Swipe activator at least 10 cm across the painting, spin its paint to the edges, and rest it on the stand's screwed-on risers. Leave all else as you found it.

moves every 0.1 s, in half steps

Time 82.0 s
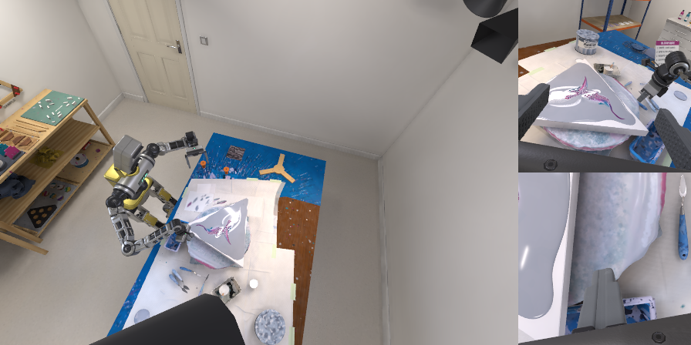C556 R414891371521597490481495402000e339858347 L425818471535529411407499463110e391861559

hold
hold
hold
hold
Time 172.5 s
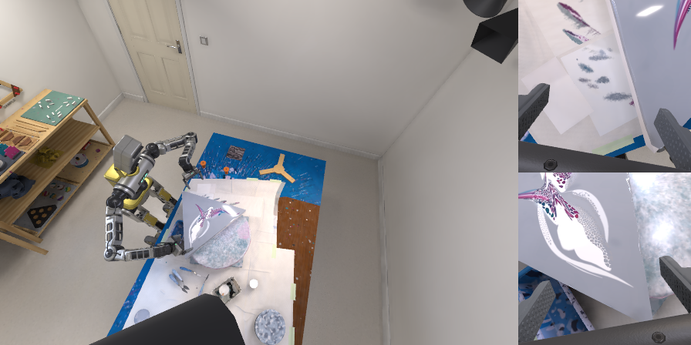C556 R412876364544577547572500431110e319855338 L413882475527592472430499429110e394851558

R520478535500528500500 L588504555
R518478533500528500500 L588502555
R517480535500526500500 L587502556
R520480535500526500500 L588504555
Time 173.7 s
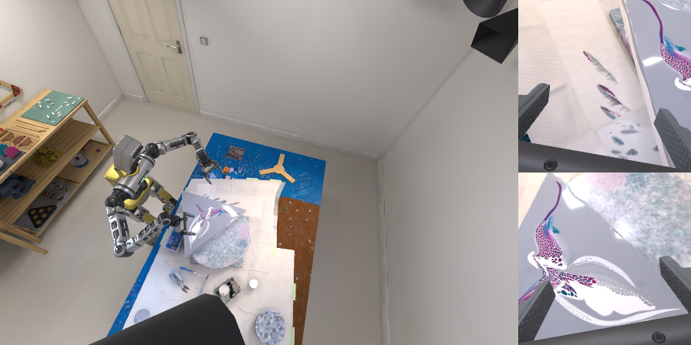C556 R424862387563577512518500402110e334849342 L450865475546580462436500423110e395849557

R511486524501520501500 L489456438490494488500
R506490514500514500500 L493470461493496493500
L497488483497498497500
hold
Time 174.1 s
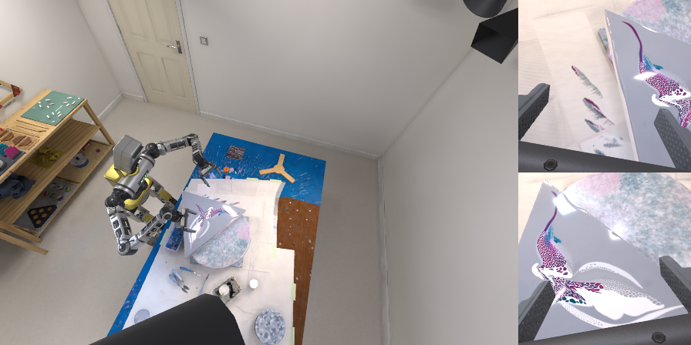C556 R426860389564577507510500401110e339847345 L448860468551577460439500421110e398848551

R500500500
hold
hold
L489512523502496504500
L480526547503490511494
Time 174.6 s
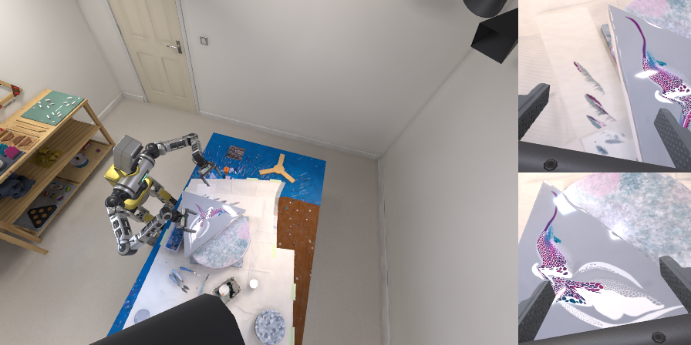C556 R426860389564577507510500401110e339847345 L447862471549578462441499420110e397848553

L471538569506486517500
L465546582508484521492
L462548588508482521500
L462548590508482521496
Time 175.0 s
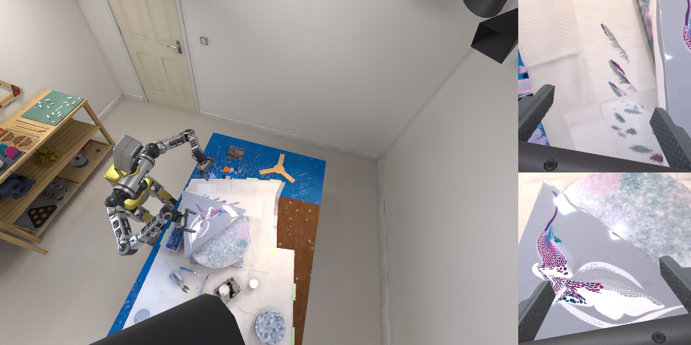C556 R426860389564577507510500401110e339848345 L439872489541587472452495413097e389849564

L461548589509482522500
L462548588509482522497
L462548588509484522500
L461548589508484521496
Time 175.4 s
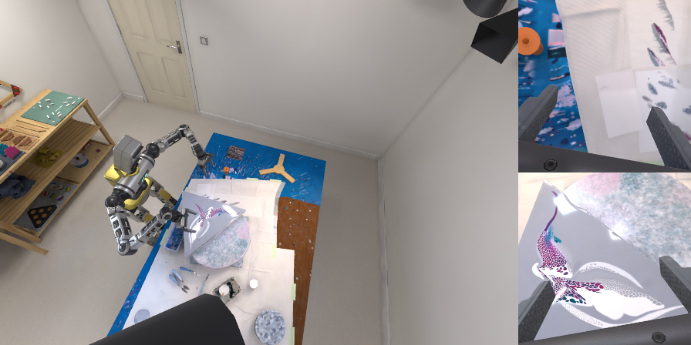C556 R426860389564577507510500401110e339848345 L431883509529594483464494407090e378848576

L461548586508482521500
L461546586509482522496
L462546588509482522500
L461548589509482522497
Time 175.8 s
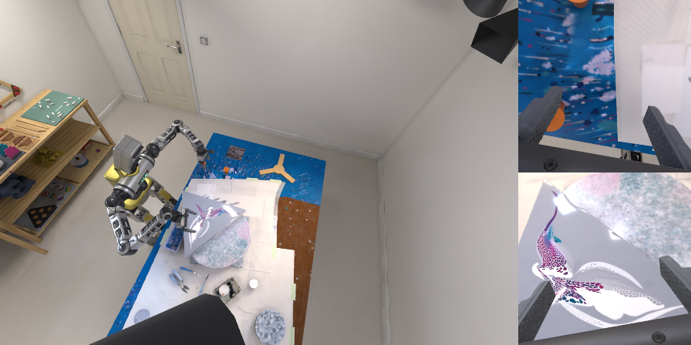C556 R426860389564577507510500401110e339848345 L422893528515599492479495402083e365845584

L459546588508482521500
L460544583509482519500
L468536569509486517500
L478526550505490513500
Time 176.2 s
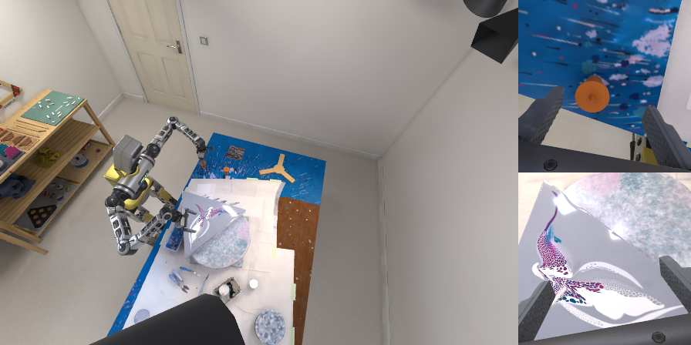C556 R426860389564577507510500401110e339848345 L414902545502600499491499400083e355841587

L487514529
L496504510501498501497
hold
hold
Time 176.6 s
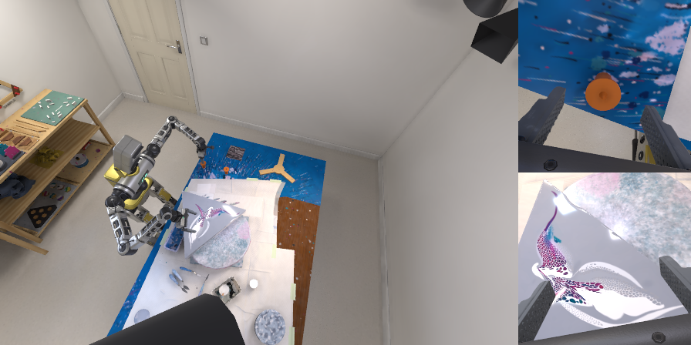C556 R426860389564577507510500401110e339848345 L413903547500600500493500400080e354840588

hold
hold
L490532499
L479562499501500501497
L479566499
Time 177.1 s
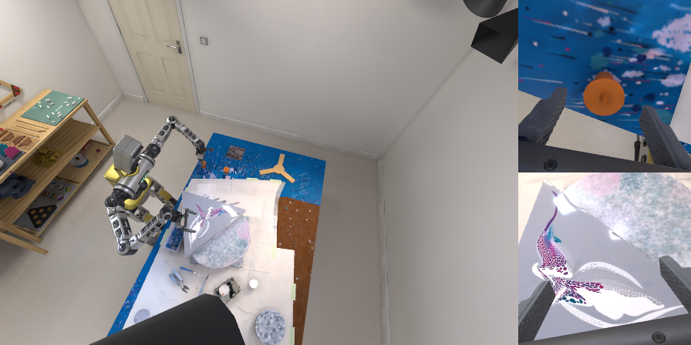C556 R426860389564577507510500401110e339848345 L410912547500600500493500400077e353840588

L487556499
L494550500
L500542500
L500524500
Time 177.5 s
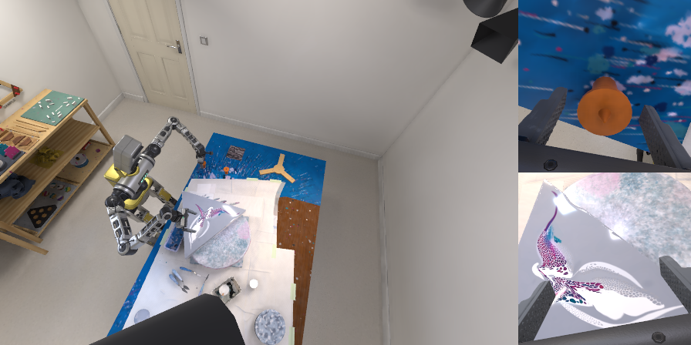C556 R426860389564577507510500401110e339848345 L409922547500600500493500400077e355841587

hold
L500500500
L500500500500500500460
L500500500500500500460
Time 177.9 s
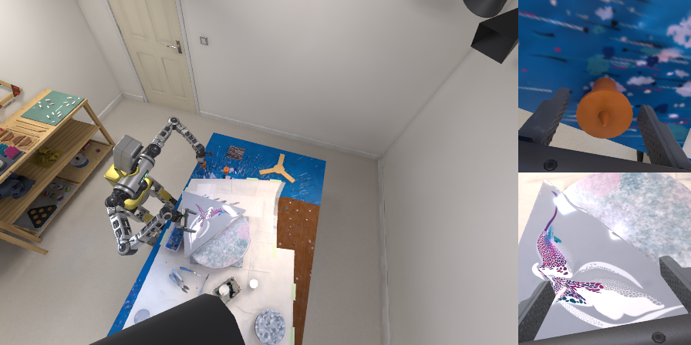C556 R426860389564577507510500401110e339848345 L409922547500600500493500400056e355842587

L500500500500500500460
L500500500500500500460
L500500500500500500490
L500500500500500500490
L500500500500500500490
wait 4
R508502474500508503497 L500472500
R518504446502516504500 L500442500
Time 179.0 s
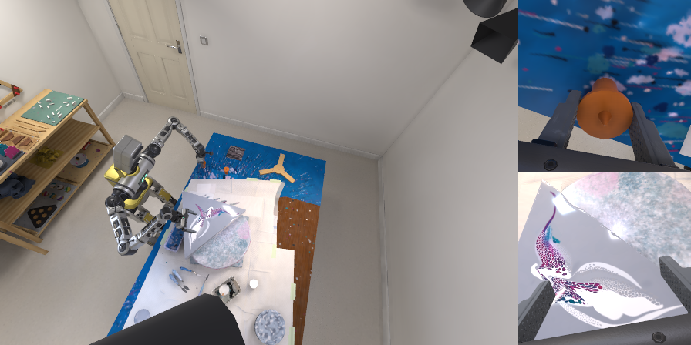C556 R426860387563577505508500400106e339847345 L409920547500600500493500400049e355841588

R524506421502522504494 L503418497
R528506406500528506488 L504406490499502499500
R529504399502532507500 L512410470497506494500
R529504399502532507494 L519424444495512490500
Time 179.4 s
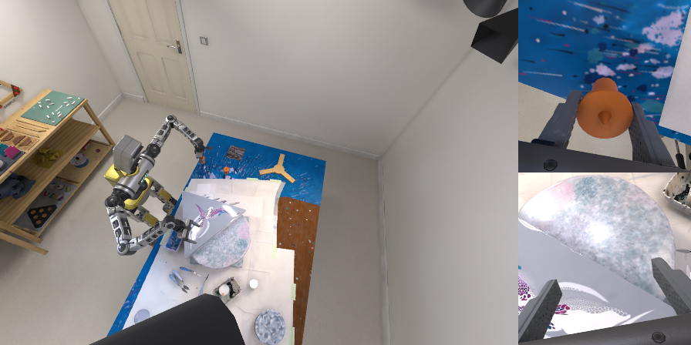C556 R432861367560580494488502401095e339846345 L410901544502600499491499400049e352838588

R530506400500530506500 L528442423495514487500
R529506401499530507495 L534456411494516486500
R529504401499532507500 L536462405492518485500e567528475
R528504403500530506496 L535464404491518483500e567518469
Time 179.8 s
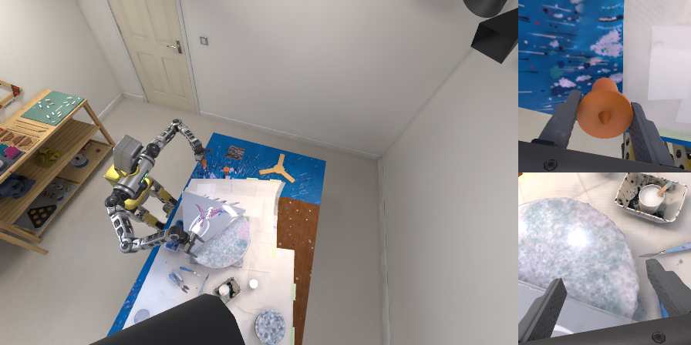C556 R439862345552583481465501406084e344844348 L417890525512599494478497402049e365845584

R524504418502524504500 L535464404491518483500e568520459
R518502440500518503500 L533462405491518483500e566520458
R509498470499510501500 L533464405491518483500
R503500491 L535462407491518483500
